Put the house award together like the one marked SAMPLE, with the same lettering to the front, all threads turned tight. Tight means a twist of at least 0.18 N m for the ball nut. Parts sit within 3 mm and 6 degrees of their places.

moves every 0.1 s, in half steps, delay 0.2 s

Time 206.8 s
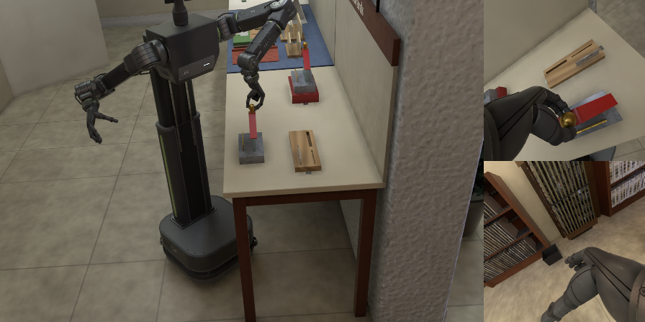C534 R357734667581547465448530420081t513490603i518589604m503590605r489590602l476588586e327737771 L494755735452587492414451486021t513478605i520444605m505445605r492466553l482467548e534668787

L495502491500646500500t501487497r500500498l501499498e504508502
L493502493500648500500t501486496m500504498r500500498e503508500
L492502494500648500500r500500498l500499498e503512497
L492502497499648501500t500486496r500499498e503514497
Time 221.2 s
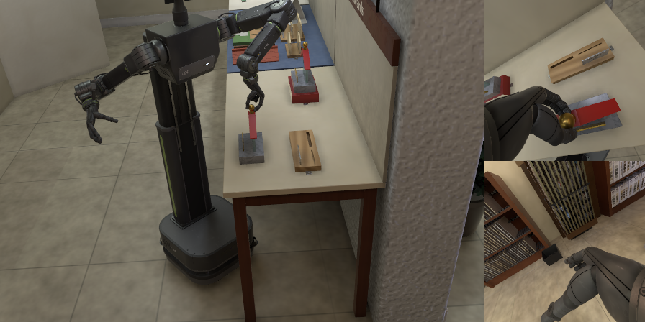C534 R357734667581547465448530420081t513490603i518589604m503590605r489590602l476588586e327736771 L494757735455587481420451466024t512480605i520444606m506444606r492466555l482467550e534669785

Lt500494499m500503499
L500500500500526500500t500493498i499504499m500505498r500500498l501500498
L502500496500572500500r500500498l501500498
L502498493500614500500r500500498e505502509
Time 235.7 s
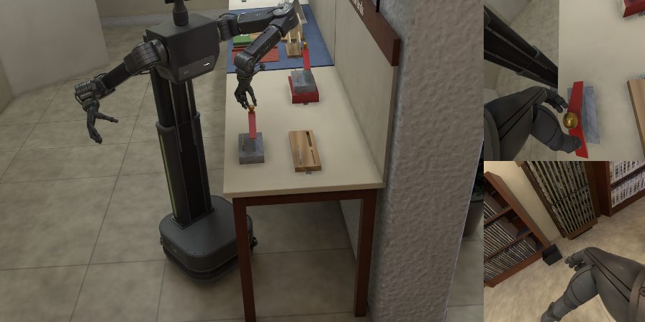C534 R357734667581547465448530420081t513490603i518589604m503590605r489590602l476588586e327736771 L493752735530587462554452431052t513493605i520428605m505428605r491466555l482467550e536677784

L471452580e506464547
L469460587e507470548
L475468576e506478541
L482478556e503486530
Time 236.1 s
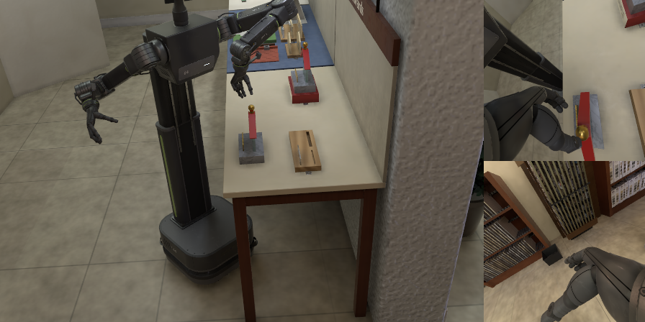C534 R357734667581547465448530420081t513490603i518589604m503590605r489590602l476588586e327736771 L489742744530587462554451431052t513493605i520428605m505428605r491466555l482467550e536668790

L488488536e501492518
hold
hold
hold
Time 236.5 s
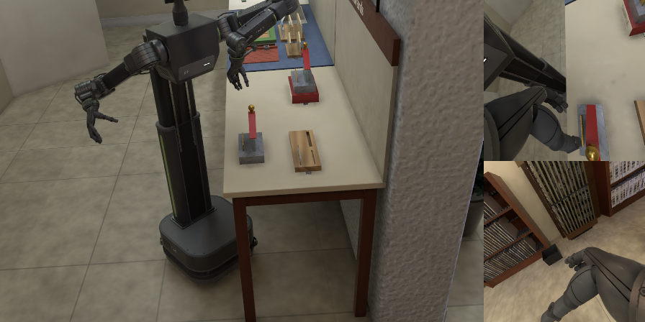C534 R357734667581547465448530420081t513490603i518589604m503590605r489590602l476588586e327736771 L486739753530587462554451431052t513493605i520428605m505428605r491466555l482467550e536665796

hold
hold
hold
hold
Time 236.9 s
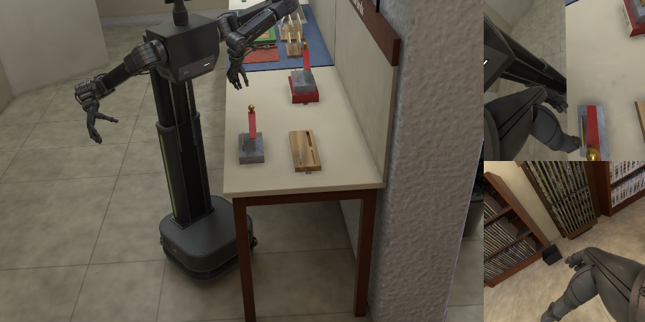C534 R357734667581547465448530420081t513490603i518589604m503590605r489590602l476588586e327737771 L486739754530588462554452431052t513493605i520428605m505428605r491466555l482467550e536665796

hold
hold
hold
hold
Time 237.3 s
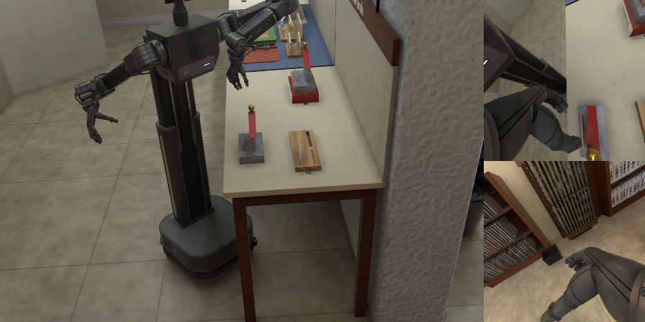C534 R357734667581547465448530420081t513490603i518589604m503590605r489590602l476588586e327737771 L485739754530588462554452431052t513493605i520428605m505428605r491466555l482467550e536665796

done
